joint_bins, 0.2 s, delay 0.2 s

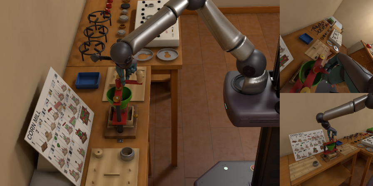R joints 18 44 56 81 -64 99 133, 563 28 236, 0 0 -100, -2 -100 0, 8, tips 16 34 125, 21 58 127, 3 56 126, -10 40 66, -22 39 60. Torso joints 674. Base. Camera 390 1398 1279, 6 -78 -63, -100 -4 -5

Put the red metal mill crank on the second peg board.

141 118 137 135 125 114 100 0 128 128 128 128 128 128 128 128 128 128 128 128 128 128 128 128 128 128 128
